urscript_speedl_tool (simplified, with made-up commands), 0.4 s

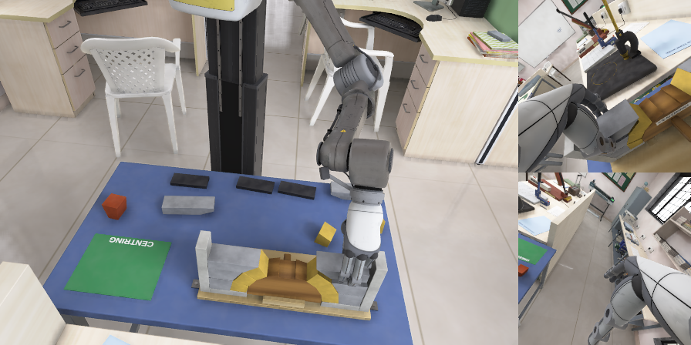R -646 304 985, 0 100 0, -39 0 -92, 104, tips 9 -10 133, 25 112 135, 7 113 135, -11 113 131. L 210 653 457, 0 100 1, 11 -1 99, 42, tips 14 -21 134, 25 -79 135, 7 -79 135, -11 -46 60. Base. Camera 799, 3 66 75, 100 -4 0

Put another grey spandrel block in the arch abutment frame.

right: speedl(in_tool([0.000, 0.000, 0.000, 0.00, 0.00, 0.00]), a=5)
right: rq_move(0)
right: set_thumb([0.000, 0.000, 0.000])
right: set_index([0.000, 0.000, 0.000])
right: set_middle([0.000, 0.000, 0.000])
right: set_ring([0.000, 0.000, 0.000])
left: speedl(in_tool([-0.008, 0.000, 0.012, 0.05, 0.02, 0.00]), a=5)
left: rq_move(187)
left: set_thumb([0.000, 0.000, 0.000])
left: set_index([0.000, 0.000, 0.000])
left: set_middle([0.000, 0.000, 0.000])
left: set_ring([0.000, 0.000, 0.000])
set_base([0.000, 0.000, 0.000])
